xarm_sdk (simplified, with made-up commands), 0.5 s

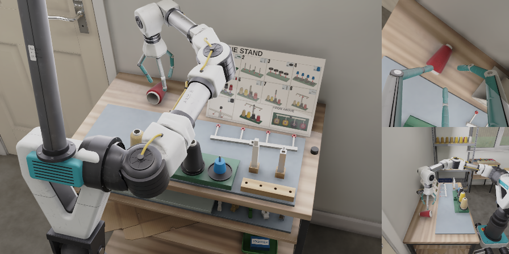R 711 -21 105, 13 -3 -99, 3 -100 4, 72, tips 0 -42 199, 36 21 199, -37 21 199. Base. Camera -555 -522 1103, 70 22 -68, 26 -96 -4
arm.set_servo_cartesian([711.0, -21.4, 105.3, 177.9, -7.5, 2.0])
arm.set_gripper_position(349)
arm.move_thumb(0.0, -42.4, 199.2)
arm.move_index(36.4, 21.1, 199.4)
arm.move_middle(-37.0, 21.1, 199.3)
base.move(0.0, 0.0, 0.0)

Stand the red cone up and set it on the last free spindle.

arm.set_servo_cartesian([786.8, 5.3, 73.7, 174.9, -8.6, 25.1])
arm.set_gripper_position(351)
arm.move_thumb(0.0, -42.6, 199.2)
arm.move_index(36.7, 21.2, 199.4)
arm.move_middle(-37.2, 21.2, 199.1)
base.move(0.0, 0.2, 0.0)
